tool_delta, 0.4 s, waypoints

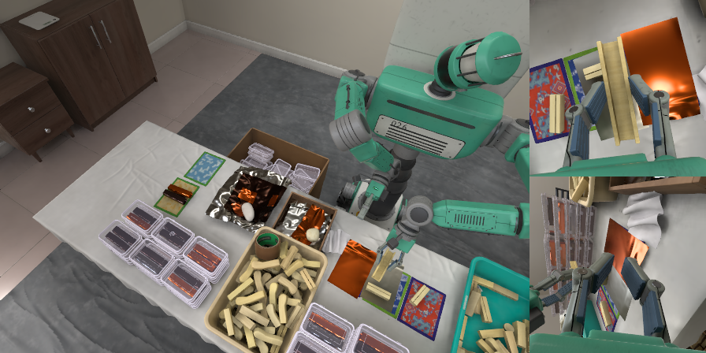R 357 1003 579, -50 42 -76, 23 91 35, 13. L 391 975 386, -31 86 -41, -80 0 61, 28. Base. Camera 1095, 0 80 61, 100 0 0

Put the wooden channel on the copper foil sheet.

R500500500 L490565549503498496491 B500500500
